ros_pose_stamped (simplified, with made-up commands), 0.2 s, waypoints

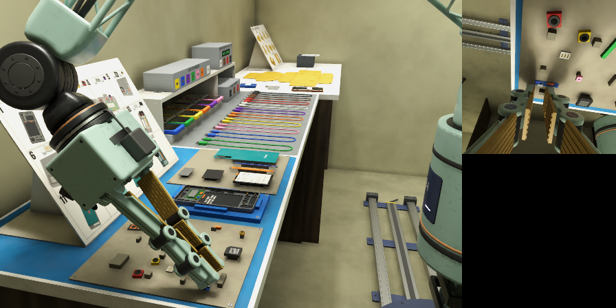R 532 530 838, -65 -3 -76, 5 -100 0, 16. Camera 363 976 1181, 26 -90 -35, -96 -27 -1
pose: {position: {x: 0.5322, y: 0.5297, z: 0.8382}, orientation: {x: 0.939, y: 0.022, z: -0.344, w: 0.009}}
gripper: {position: 0.0157}

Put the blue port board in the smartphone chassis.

pose: {position: {x: 0.5280, y: 0.5296, z: 0.8342}, orientation: {x: 0.938, y: 0.023, z: -0.344, w: 0.008}}
